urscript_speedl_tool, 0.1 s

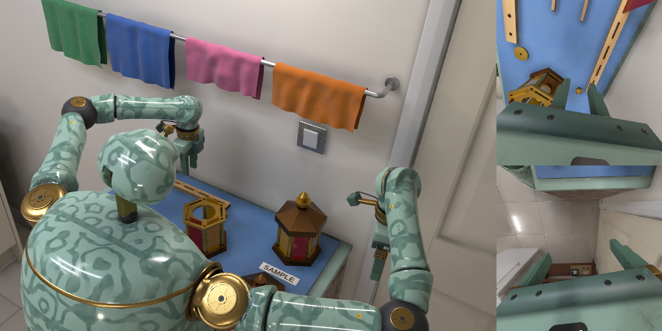R 333 845 799, 1 100 0, 33 0 94, 110. L -146 937 1236, 0 100 0, 46 0 89, 34. Base. Camera 1119, 2 60 80, 100 -4 0

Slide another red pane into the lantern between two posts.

speedl(in_tool([0.000, 0.000, 0.000, 0.00, 0.00, 0.00]), a=5) # right
rq_move(0) # right
speedl(in_tool([0.202, 0.097, -0.001, 0.00, -0.01, 0.10]), a=5) # left
rq_move(165) # left
set_base([0.000, 0.000, 0.00])
